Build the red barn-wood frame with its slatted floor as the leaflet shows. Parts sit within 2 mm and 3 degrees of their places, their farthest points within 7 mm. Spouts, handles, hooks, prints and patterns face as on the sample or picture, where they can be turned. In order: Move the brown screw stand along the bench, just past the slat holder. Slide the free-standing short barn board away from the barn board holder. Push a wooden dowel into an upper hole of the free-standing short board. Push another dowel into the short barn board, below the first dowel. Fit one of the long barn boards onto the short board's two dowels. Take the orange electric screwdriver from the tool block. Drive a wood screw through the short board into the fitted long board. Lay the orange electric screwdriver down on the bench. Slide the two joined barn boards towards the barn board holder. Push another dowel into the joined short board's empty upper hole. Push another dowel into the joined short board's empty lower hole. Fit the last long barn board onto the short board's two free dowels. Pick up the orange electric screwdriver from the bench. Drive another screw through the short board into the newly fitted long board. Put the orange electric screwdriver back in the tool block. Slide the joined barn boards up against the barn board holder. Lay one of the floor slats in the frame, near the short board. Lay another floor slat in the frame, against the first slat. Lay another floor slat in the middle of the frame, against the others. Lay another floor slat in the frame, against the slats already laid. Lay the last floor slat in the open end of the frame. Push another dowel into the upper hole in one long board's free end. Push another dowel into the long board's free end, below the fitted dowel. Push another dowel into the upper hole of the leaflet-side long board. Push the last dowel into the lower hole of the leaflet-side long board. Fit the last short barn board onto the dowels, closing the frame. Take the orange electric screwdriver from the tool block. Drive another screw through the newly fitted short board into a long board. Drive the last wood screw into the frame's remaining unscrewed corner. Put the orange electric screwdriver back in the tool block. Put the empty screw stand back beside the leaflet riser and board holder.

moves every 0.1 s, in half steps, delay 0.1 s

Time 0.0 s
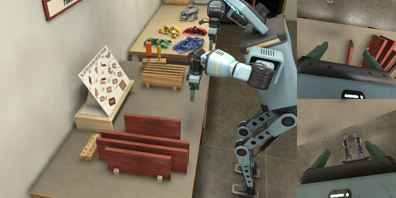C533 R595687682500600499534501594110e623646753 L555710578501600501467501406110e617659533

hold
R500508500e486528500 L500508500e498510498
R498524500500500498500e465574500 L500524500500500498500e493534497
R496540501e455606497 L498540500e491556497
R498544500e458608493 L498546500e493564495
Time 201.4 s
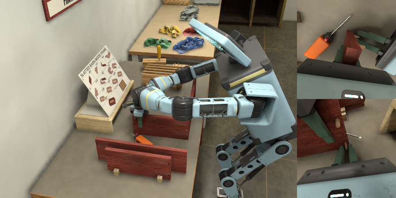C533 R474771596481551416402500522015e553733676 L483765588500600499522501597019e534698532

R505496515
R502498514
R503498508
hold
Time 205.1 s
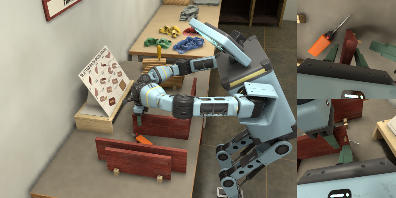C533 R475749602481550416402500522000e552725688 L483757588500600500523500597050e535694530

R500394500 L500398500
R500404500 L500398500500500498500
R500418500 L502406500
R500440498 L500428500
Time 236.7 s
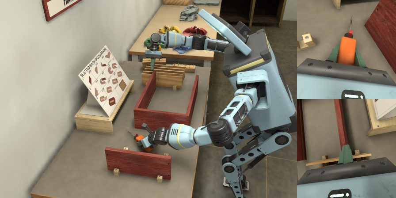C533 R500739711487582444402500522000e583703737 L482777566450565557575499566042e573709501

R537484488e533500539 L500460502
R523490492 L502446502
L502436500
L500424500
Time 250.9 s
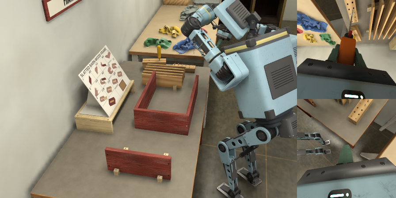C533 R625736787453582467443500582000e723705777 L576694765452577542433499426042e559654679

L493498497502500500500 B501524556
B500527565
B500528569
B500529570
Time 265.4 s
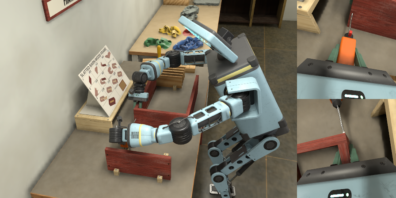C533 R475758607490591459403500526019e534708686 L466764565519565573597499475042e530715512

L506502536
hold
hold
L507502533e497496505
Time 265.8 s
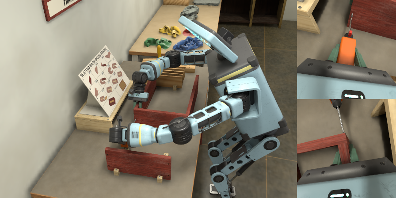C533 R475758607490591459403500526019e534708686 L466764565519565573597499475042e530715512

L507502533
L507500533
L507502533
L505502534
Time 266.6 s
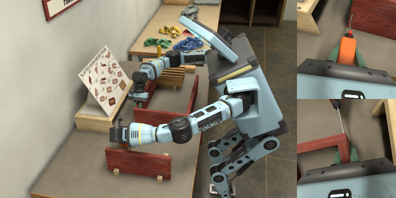C533 R475758607490591460403500526019e534708686 L466764566519565573597499475042e530714512

hold
hold
hold
L507500531
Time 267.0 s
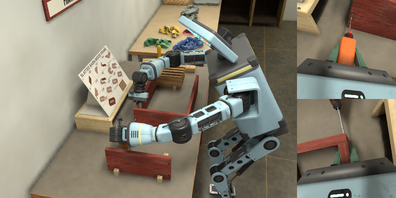C533 R475758607490591460403500526019e534708685 L466764566519565573597499475042e530714512

hold
hold
L505502532
hold
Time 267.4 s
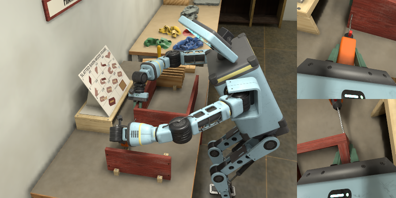C533 R475758607490591460403500526019e534708686 L466764566519565573597499476042e530713512

hold
hold
hold
hold
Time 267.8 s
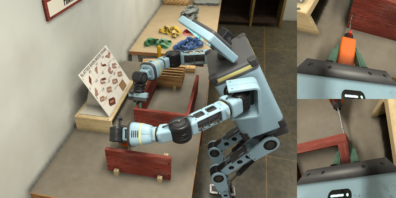C533 R475758607490591460403500526019e534708686 L466764566519565573597499475042e530714512

L507502529
hold
hold
L505500530
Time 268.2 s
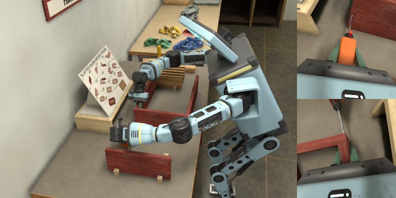C533 R475758607490591460403500526019e534708686 L466764567519565573597499476042e530714512

hold
hold
L507502529
hold
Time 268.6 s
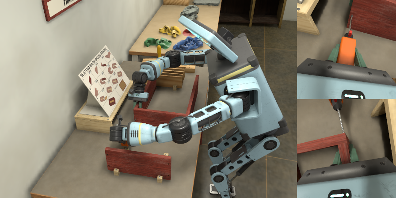C533 R475758607490591460403500526019e534708685 L466764567520565573597499475042e530713512

hold
hold
hold
L505500530
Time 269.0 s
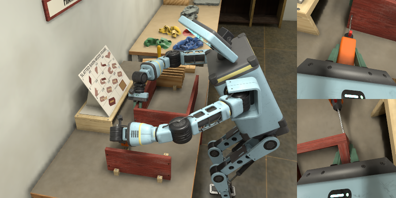C533 R475758607490591460403500526019e534708685 L466764567519565573597499476042e530714512

hold
hold
L507502529
hold
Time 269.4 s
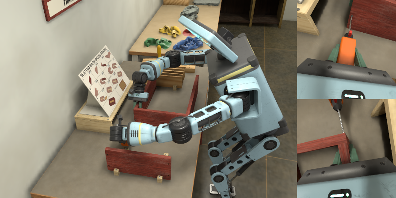C533 R475758607490591460403500526019e534708686 L466764567520565573597499475042e530713512

hold
hold
hold
hold
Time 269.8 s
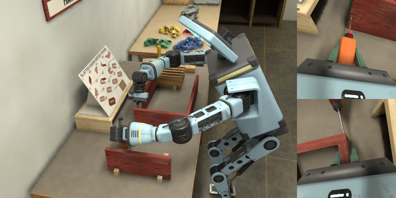C533 R475758607490591460403500526019e534708685 L466764567519565573597499476042e530714512

L505500530
hold
hold
L507502529
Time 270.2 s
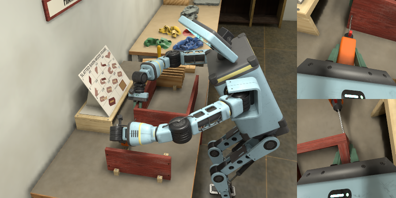C533 R475758607490591460403500526019e534708686 L466764567520565573597499475042e530713512

hold
hold
hold
hold
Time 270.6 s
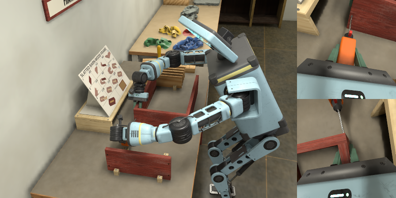C533 R475758607490591460403500526019e534708686 L466764567519565573597499476042e530714512

hold
L505500530
hold
hold
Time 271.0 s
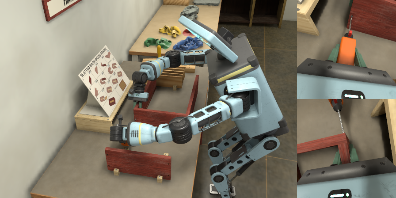C533 R475758607490591460403500526019e534708685 L466764567520565573597499475042e530714512

L507502529
hold
hold
hold
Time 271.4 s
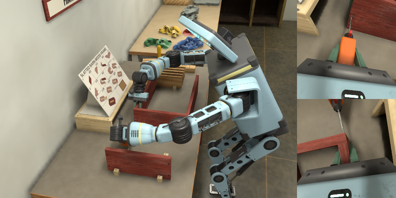C533 R475758607490591460403500526019e534708686 L467764567519565573597499476042e530714512

hold
L505500530
L505500532
hold
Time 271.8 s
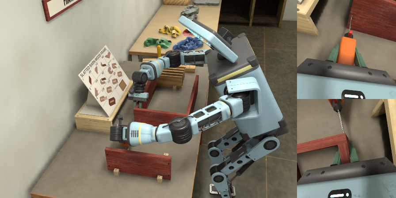C533 R475758607490591460403500526019e534708686 L467764568520565573597498475042e530714512

L507502533
hold
hold
hold
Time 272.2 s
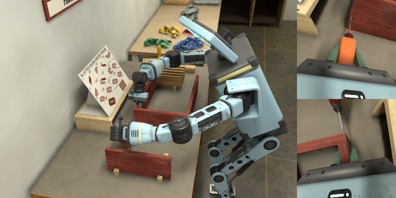C533 R475758607490591460403500526019e534708686 L467764568519565573597499476042e530714512

hold
hold
hold
hold
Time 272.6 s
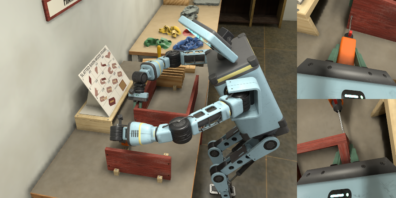C533 R475758607490591460403500526019e534708686 L467764568519565573597498476042e530714512

L505500534
hold
hold
L507502533
hold
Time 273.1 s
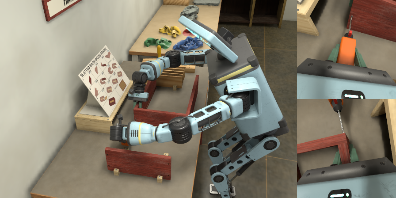C533 R475758607490591460403500526019e534708686 L467764568520565573597498476042e530713512

hold
hold
L506502536
hold
hold
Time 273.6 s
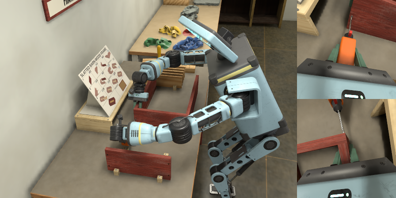C533 R475758607490591460403500526019e534708686 L467764568520565573597498476042e530714512

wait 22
L508502537
hold
hold
hold
hold
hold
hold
hold
hold
hold
hold
L505502534
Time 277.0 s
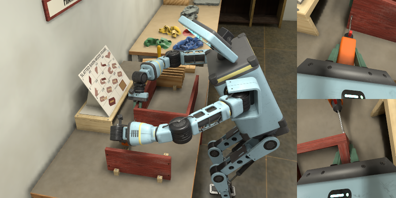C533 R475758607489591460403500526019e534708686 L467764568519565573597498476042e530714512

L505502530
R499498482 L504502522
R499498484 L502500512
R500498488 L500500500
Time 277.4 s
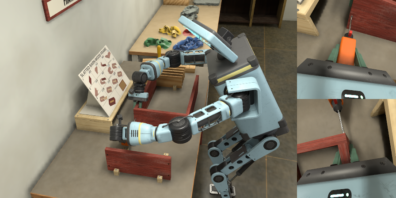C533 R475758607489591460403500526019e534708686 L466764568520565573597498475042e530714512

R503498493 L498500488
L499498480
R502498500500500502531 L502492475
L516474483
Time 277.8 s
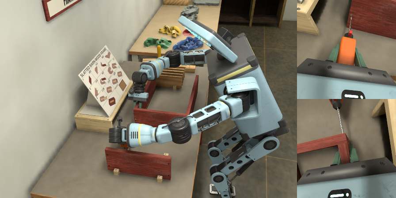C533 R475758606490591460403500526019e534708685 L466764565520564574596500473042e530714513

R502496500 L533458493
R502488502 L549440502
R502474500 L562428510
R500446500 L569422513
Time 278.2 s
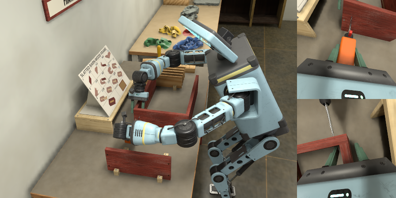C533 R475756606489591460403500526050e534707686 L474754564520565574596500474042e536710502

R502426502 L567426513e544464446
R515420506e500454514 L564430520e534468462
R532424509e504456528 L554442518e530478471
R554454520e511474553 L535460506e517486483
